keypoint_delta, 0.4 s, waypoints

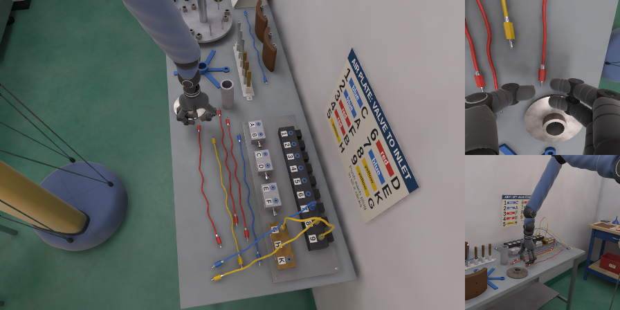R -158 1005 698, -1 100 1, -100 -1 -8, 20, tips 0 -22 158, 15 20 160, -15 21 160. Base. Camera 1041, -1 88 47, 100 1 0

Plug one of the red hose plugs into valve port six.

R503523467500500499500500499t500500500i500500500m500501500 B500500500
